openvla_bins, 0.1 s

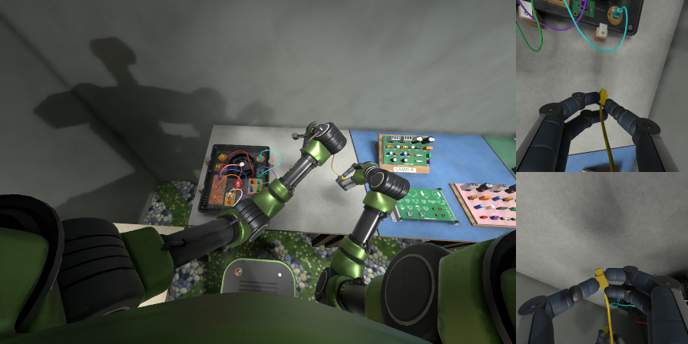R 350 24 760, -33 17 93, -60 73 -34, 5, tips 0 -12 127, 12 12 131, -12 10 130. L 203 -103 776, -5 29 96, 1 -96 29, 0, tips 0 10 147, 12 -11 144, -12 1 138. Base. Camera 802, 0 -52 -85

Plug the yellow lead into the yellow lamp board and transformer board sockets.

124 135 146 128 124 134 0 128 128 128 128 128 128 128 128 128 130 117 112 135 122 141 0 128 128 128 128 128 128 128 128 128 128 128 128
